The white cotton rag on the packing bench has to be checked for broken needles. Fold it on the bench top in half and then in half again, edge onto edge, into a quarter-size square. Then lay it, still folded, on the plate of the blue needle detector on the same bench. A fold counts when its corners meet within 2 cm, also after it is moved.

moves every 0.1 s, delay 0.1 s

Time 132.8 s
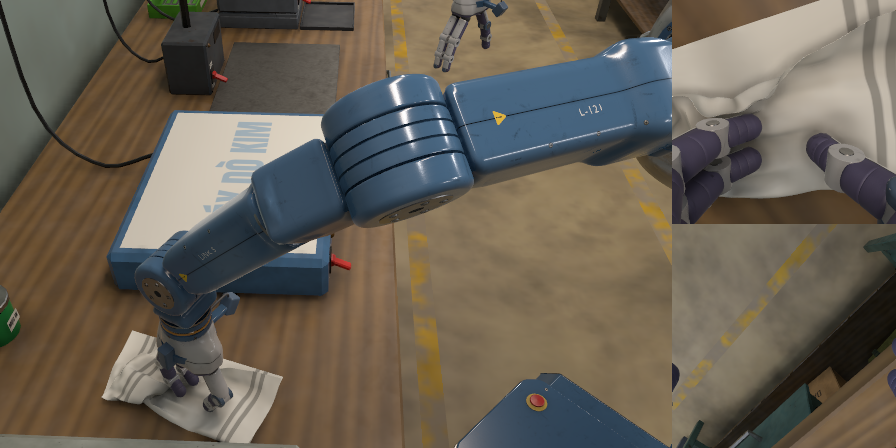C541 R570652564500600500426500432126t500425646i512574647m488574647e619546511 L455683372494600504578507438028t500523645i512478646m488478646e516568342

L505495496501500501500t500506500m500496500
Lt500509501i500495500m500494500
L505494497t500509501i500496500
Lt500512501i500494500m500494500
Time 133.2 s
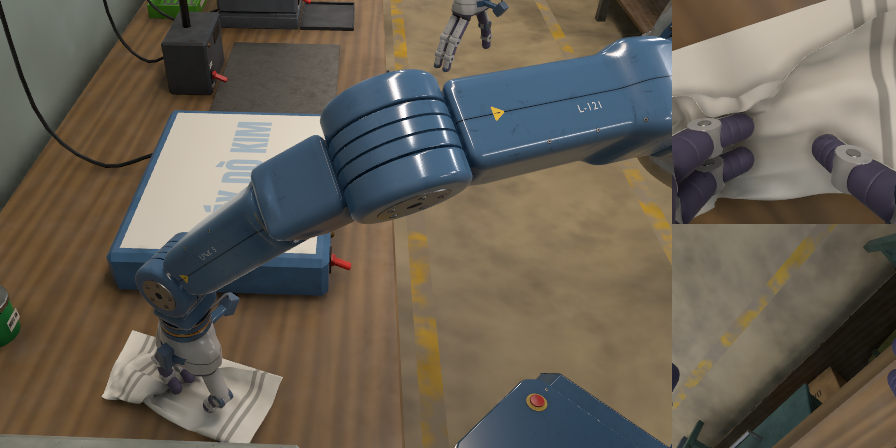C541 R571652564500600500426500432126t500425646i512574647m488574647e619546511 L454683372493600506578509438036t500527645i512473646m488473647e516568343

L505495497t500511501i500496500m500496500
L505495497t500512500i500494500m500495500
L505495497i500496500
L505496497500500500500t500510500i500494500m500495500
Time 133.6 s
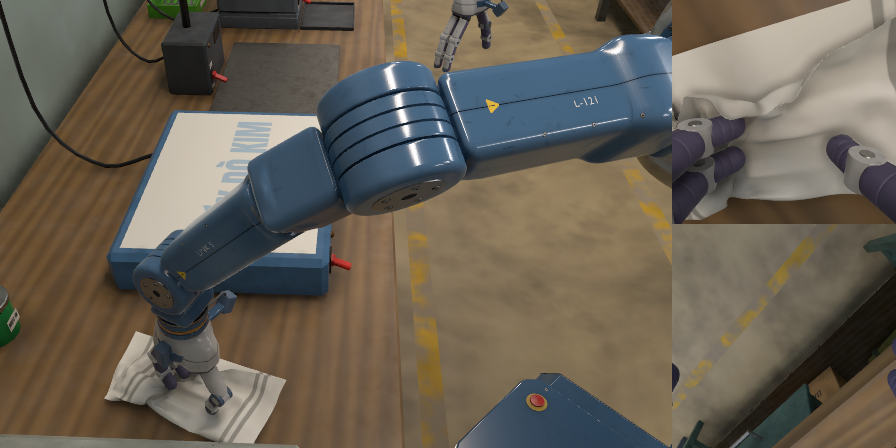C541 R571652564500600500426500432126t500425646i512574647m488574647e619546511 L454682373493600505578509438054t500538645i512467646m488467647e515567345

L505496497i500496500m500496500
L505496497500500499500t500508501i500495500m500494500
L505496497i500496500
L504496497499499500500t500508500i500494500m500494500
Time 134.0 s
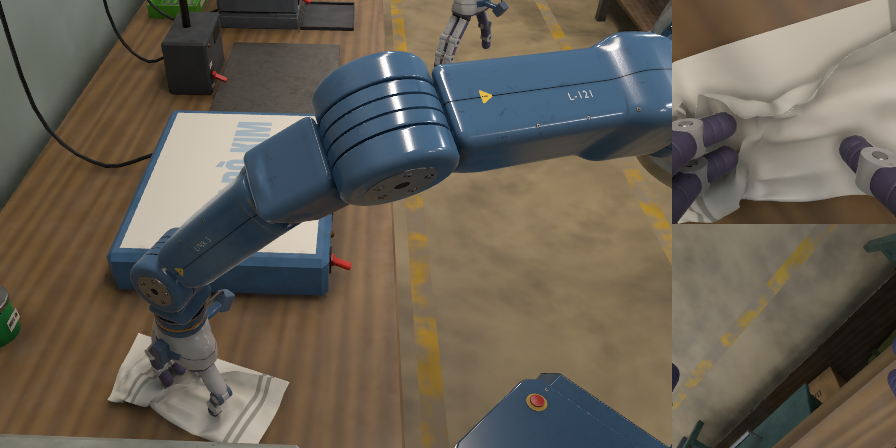C541 R571652564500600500426500432126t500425646i512574647m488574647e619546511 L453682374494600505578508437066t500545645i512462646m488462647e513567349

L504496497t500505500
L504496497500500500500t500507500i500494500m500494500
L504495497t500504500i500496500m500496500
L504496497t500505500i500495500m500495500
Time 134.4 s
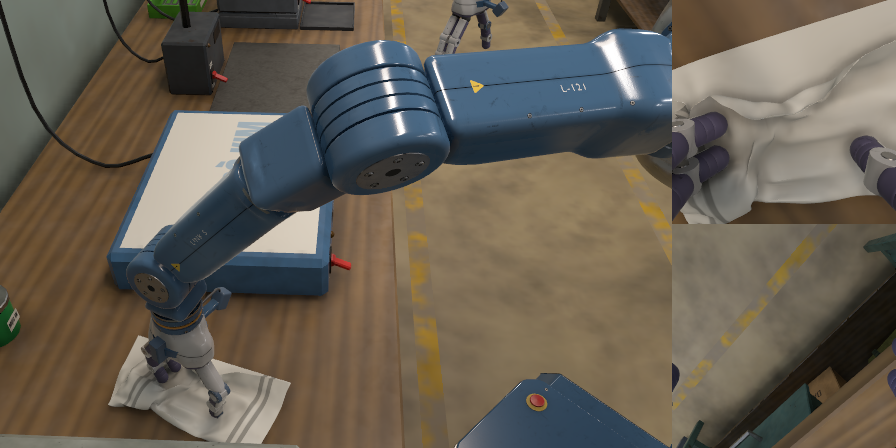C541 R571652564500600500426500432126t500425646i512574647m488574647e619546511 L452682374495600504578507438078t500551645i512456647m488456647e512566351

L504496498t500503500m500496500
L504495498t500504500i500495500m500494500
L504495498500500500500i500496500m500496500
L504496497t500504500i500494500m500495500
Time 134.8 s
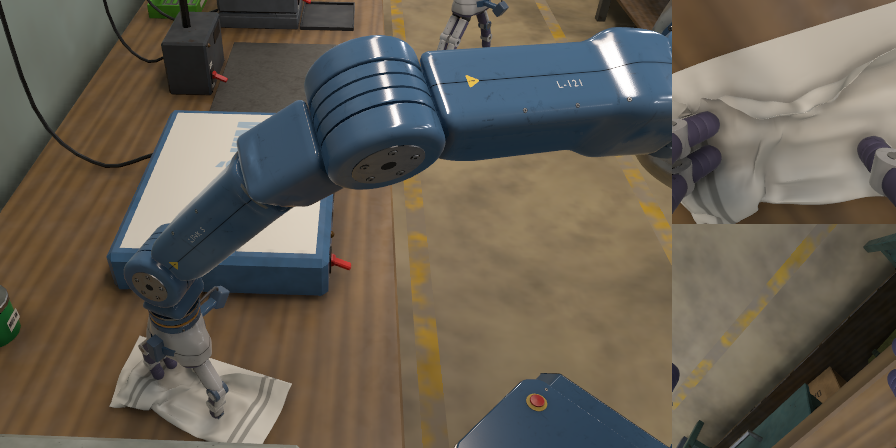C541 R571652564500600500426500432126t500425646i512574647m488574647e619546511 L451682375495600504578507438086t500555645i512452647m488452647e512566352

L504496498499499500500m500496500
L504495498t500504500i500495500m500495500
L503495498i500496500m500496500
L503495497500500500500t500504500i500495500m500495500
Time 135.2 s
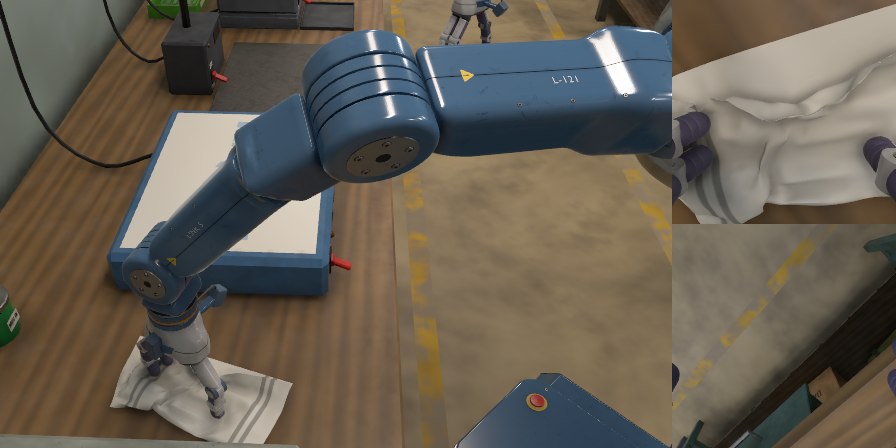C541 R571652564500600500426500432126t500425646i512574647m488574647e619546511 L451683376495600503578506438095t500559645i512447647m488447647e511566355

L503495497t500503500i500496500m500496500
L503496498t500504500i500495500m500495500
L503496498t500504500i500496500m500496500
L503495498t500505500i500495500m500495500
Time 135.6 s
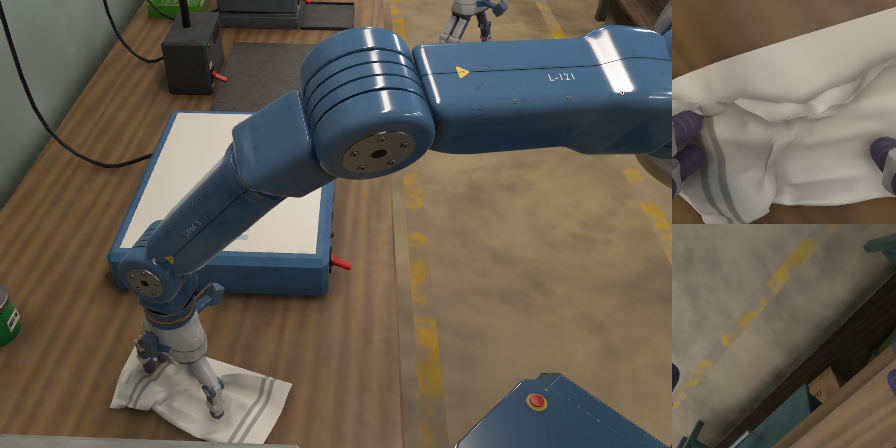C541 R571652564500600500426500432126t500425646i512574647m488574647e619546511 L450683376496600503578505438106t500564645i512441647m488441647e510566357

L503496497t500505500i500496500m500496500
L503496497t500506499i500495500m500495500
L503496498t500506499i500496500m500495500
L503496498499499499500t500506499i500495500m500494500
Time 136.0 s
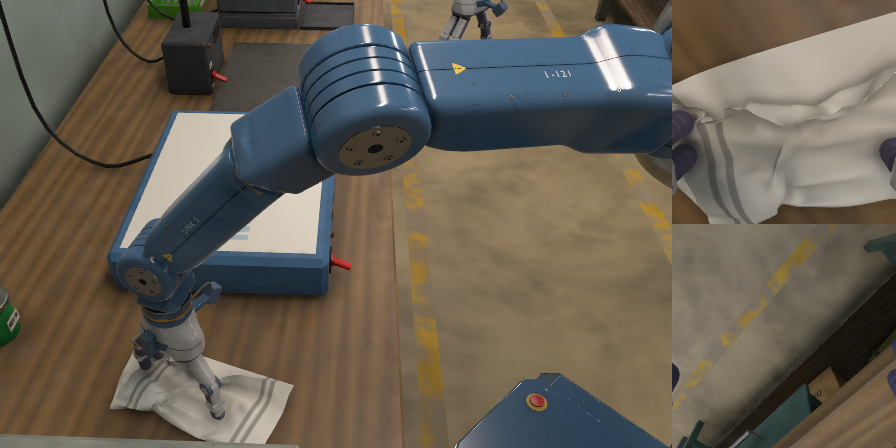C541 R571652564500600500426500432126t500425646i512574647m488574647e619546511 L449683377496600503578505438117t500570645i512436647m488436647e510566358

L503495498t500503500i500496500
L503495498500500500500i500495500m500495500
L503495497t500499502i500496500
L503496497
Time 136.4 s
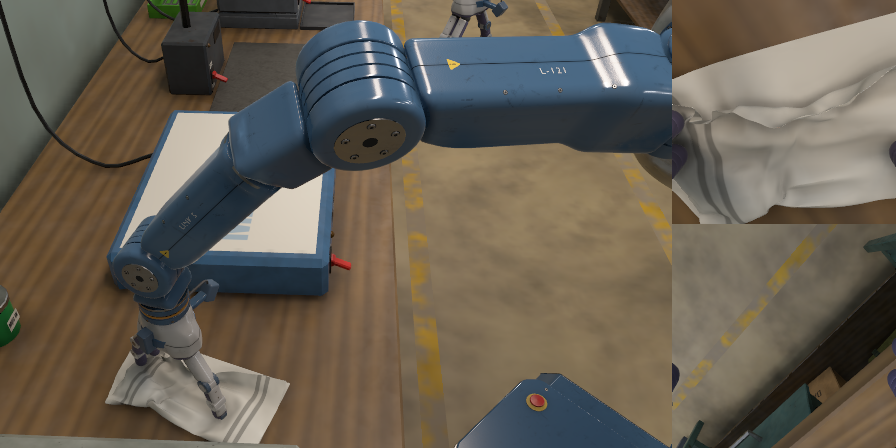C541 R570652564500600500426500432126t500425646i512574647m488574647e619546511 L448683377497600503578504438126t500574644i512430647m488429647e510566360

Lt500499501
L504495497
L504490496t500498500
L504485496
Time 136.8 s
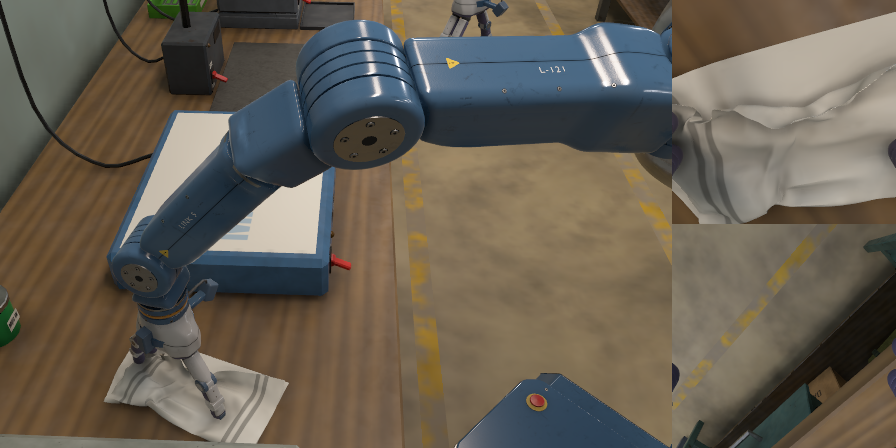C541 R571652564500600500426500432126t500425646i512574647m488574647e619546511 L448682378497600503578504438126t500574645i512428647m488428647e510566360

L505478495
L506474495
L506480495
hold
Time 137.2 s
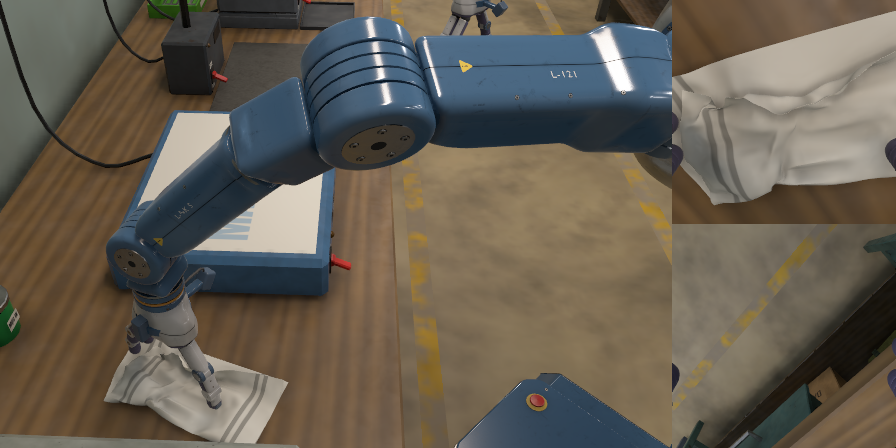C541 R570652564500600500426500432126t500425646i512574647m488574647e619546511 L448676378496600503578505438126t500573645i512428647m488428647e511563355

hold
hold
L506495496
hold
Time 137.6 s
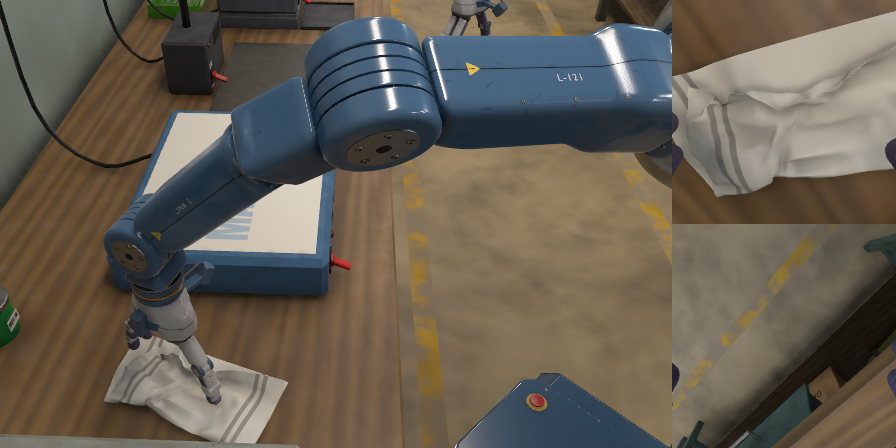C541 R570652564500600500426500432126t500425646i512574647m488574647e619546511 L448675378496600503578505438126t500573645i512428647m488428647e512563354

L508492499499496500500t500488500i500512500m500511500
L510487507499490499500
L511483514499485498500t500489500i500511500m500511500
L511482516498483498500t500493499i500509499m500509499
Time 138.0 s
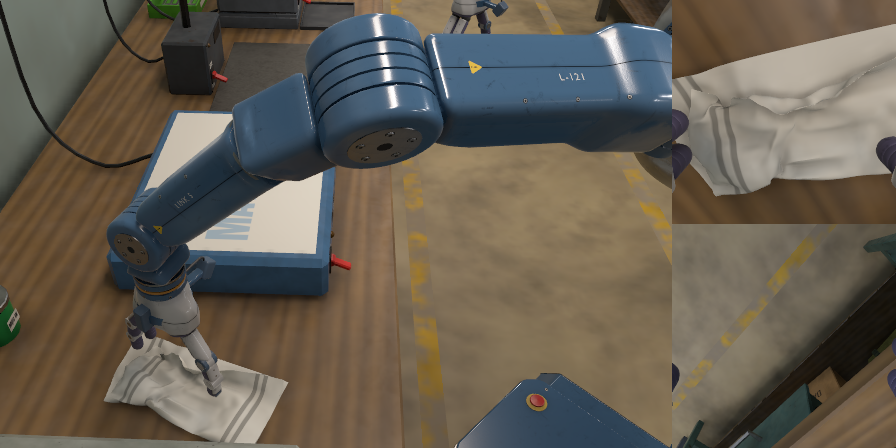C541 R570652564500600500426500432126t500425646i512574647m488574647e619546511 L449672381497600502583504445107t500562646i512439647m488438647e512561355

L511486511498487498500t500495500i500504500m500503500
L508491503t500496500i500504500m500504500
Lt500502501i500502500m500502500
Lt500493502i500510501m500511501
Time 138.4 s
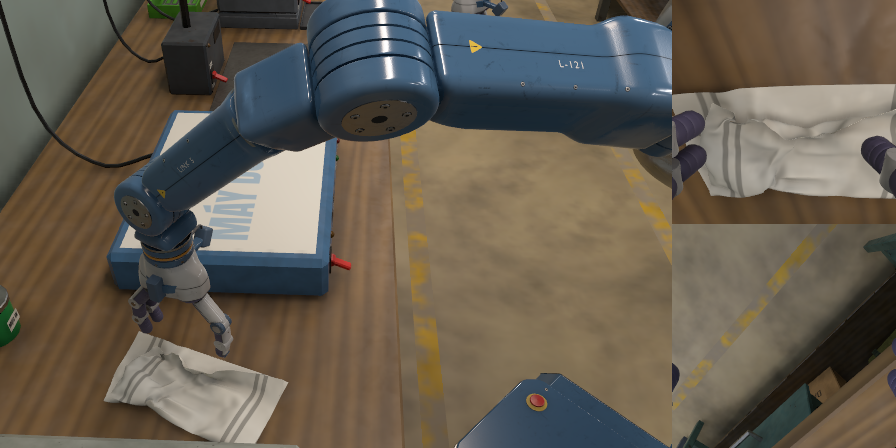C541 R571652564500600500426500432126t500425646i512574647m488574647e619546511 L451669386499600500591501458096t500557645i512444647m488443647e512558357

Lt500499500i500502500m500501500
Lt500487500i500510500m500509500
Lt500501498i500496499m500497499
L505496496t500502499
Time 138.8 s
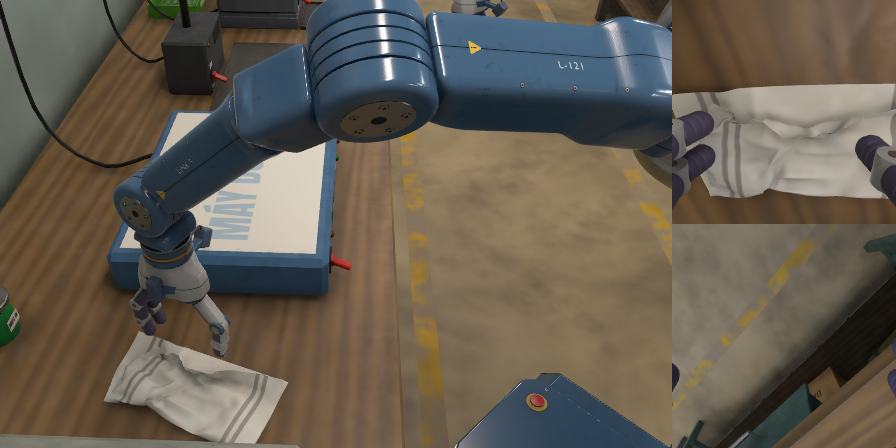C541 R570652564500600500426500432126t500425646i512574647m488574647e619546511 L451669386499600500590501457087t500553646i512450647m488449647e512558357

hold
Lt500503500i500497500m500497500
L505496495
hold
L504497494t500492500i500506500m500506500
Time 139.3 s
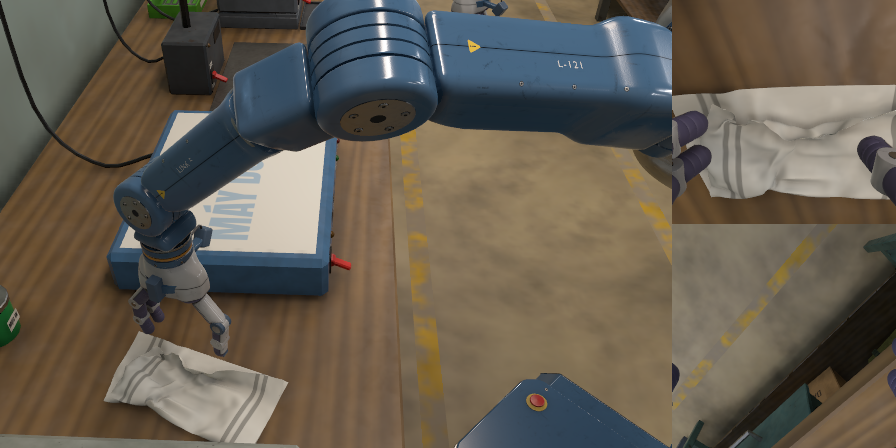C541 R570652564500600500426500432126t500425646i512574647m488574647e619546511 L451669386499600500590501457092t500555646i512446647m488446647e512558358

L502499491t500486500i500512500m500512500
L500500488500500501500i500512500
L499501486i500512500m500512500
L499501485500501500500i500512500m500512500
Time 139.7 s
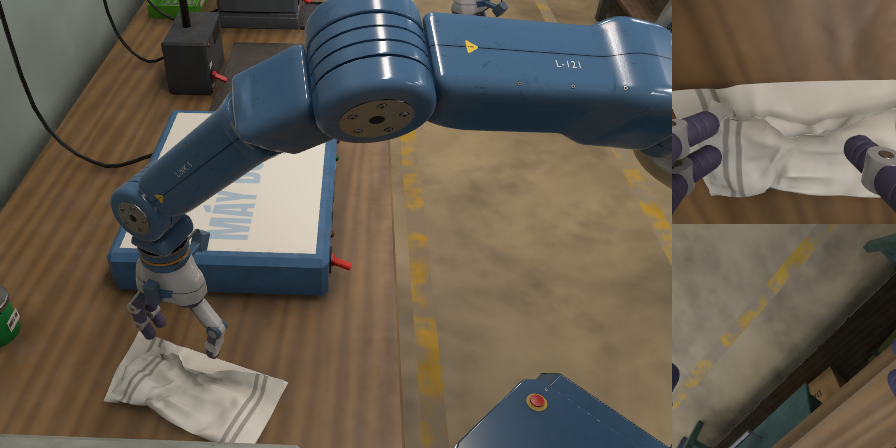C541 R570652564500600500426500432126t500425646i512574647m488574647e619546511 L449670384498600500590502457070t500543646i512456647m488456647e511560358

L499501485500501500500t500498500i500512500m500512500
L499501486t500496500i500511500m500511500
L499501486500500501500t500489500i500505500m500505500
L499501487t500492500i500501500m500501500
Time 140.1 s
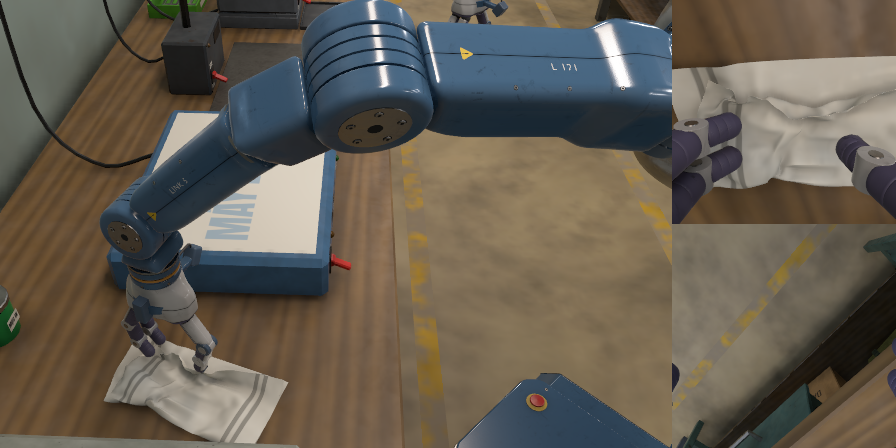C541 R570652564500600500426500432126t500425646i512574647m488574647e619546511 L447673381498600501590502456056t500541646i512468647m488468647e511562359

L499501486500501501500t500493499i500506499m500506499
L499501486t500496500i500502500m500502500
L499501487t500492499i500506499m500506499
L499501487t500483496i500512497m500512497
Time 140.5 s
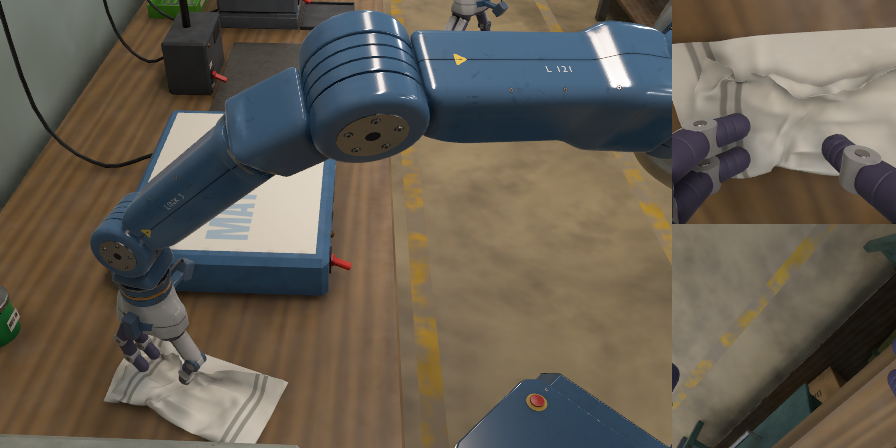C541 R570652564500600500426500432126t500425646i512574647m488574647e619546511 L444675376498600502589503455042t500531645i512472646m488472646e510565360

L499501487499501501500t500499500i500499500m500499500
L499501487t500504501
L499502486
L499502487500500500500
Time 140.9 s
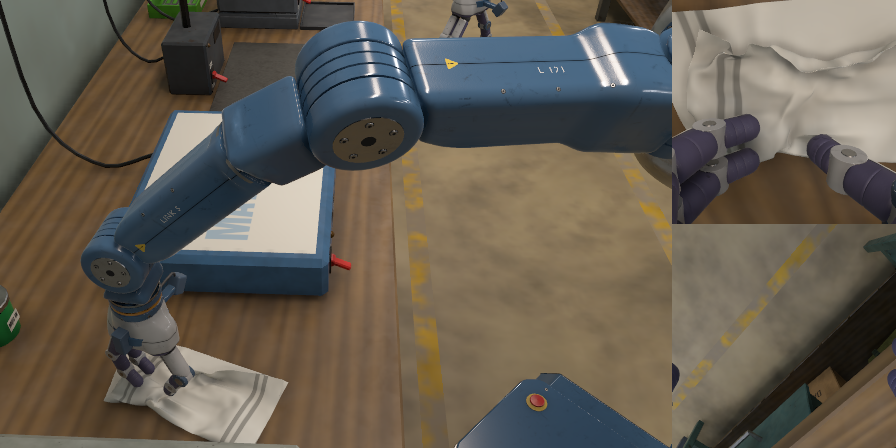C541 R570652564500600500426500432126t500425646i512574647m488574647e619546511 L442677373497600501589503454033t500525645i512475646m488475646e509567361

L501505491
L503508496500500501500
L504507497
L504503497t500503500i500497500m500497500
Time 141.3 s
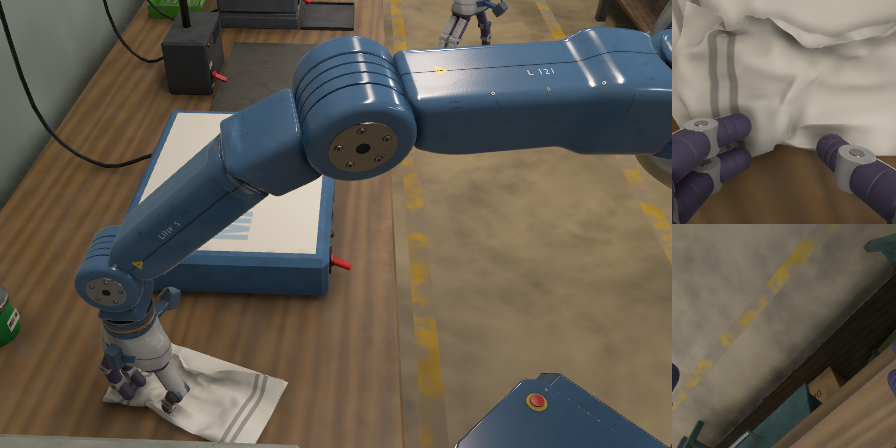C541 R570652564500600500426500432126t500425646i512574647m488574647e619546511 L440682370497600502588504453040t500529645i512472646m488472646e508572364

L503499498
L503498498t500505500i500495500m500495500
L502498498t500505500
L502497498t500508500i500495500m500495500
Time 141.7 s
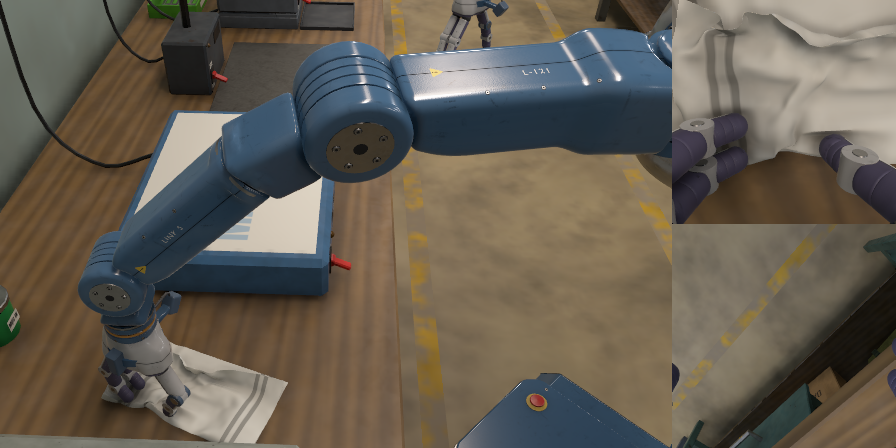C541 R571652564500600500426500432126t500425646i512574647m488574647e619546511 L440683370497600502588504453045t500531645i512469646m488469646e508573366

L502497498499500499500t500508500
L502497498t500510500i500494500m500494500
L502497499
L502497499t500509500i500494500m500494500
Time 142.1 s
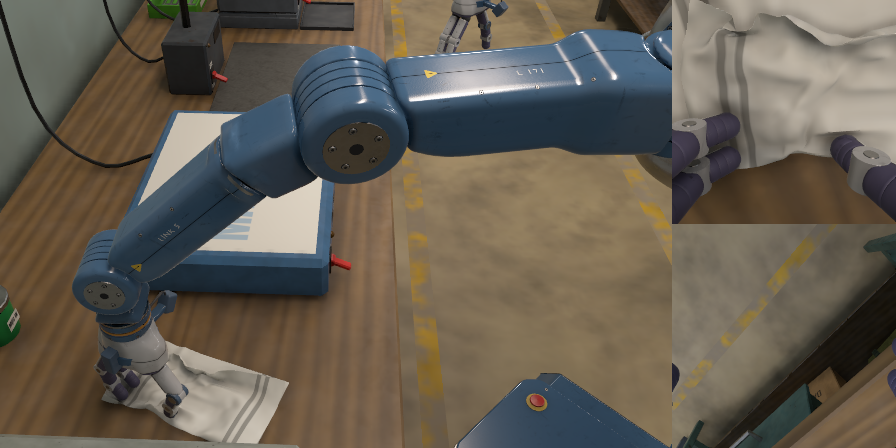C541 R570652564500600500426500432126t500425646i512574647m488574647e619546511 L438683371498600501588502453057t500539645i512465646m488465646e507575368

L502496498
L502496498t500508500i500494500m500495500
L502497498m500496500
L502496498t500506500i500495500m500494500
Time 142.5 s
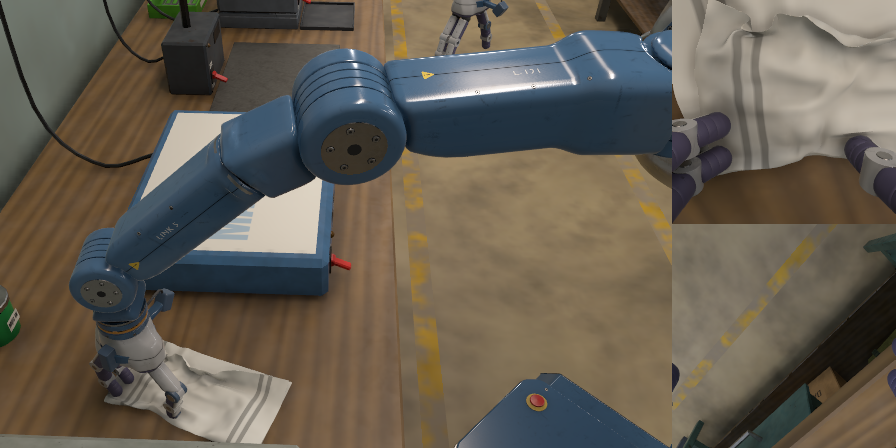C541 R570652564500600500426500432126t500425646i512574647m488574647e619546511 L437683372498600501588502453073t500548645i512458646m488458646e507577370

L502496499t500504501m500496500
L502496499t500504500i500495500m500494500
L503496499t500500501m500496500
L503496498t500498500
